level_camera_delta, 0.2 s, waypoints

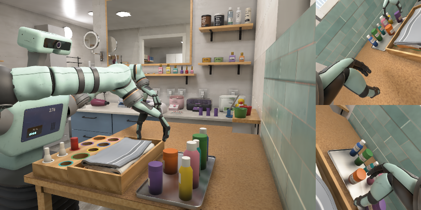R -19 186 643, 0 100 0, 100 0 -10, 64, tips 13 1 104, 18 77 105, 3 78 105. L -35 158 1012, 0 100 0, -83 0 55, 42, tips 13 -12 105, 18 -66 106, 4 -67 105. Base. Camera 307, 0 14 99, 100 0 0

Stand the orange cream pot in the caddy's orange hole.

R523506515501498499501t500500500i500500500m500500500 L527498519500496499500t500501500i500501500m500500500 B500500500
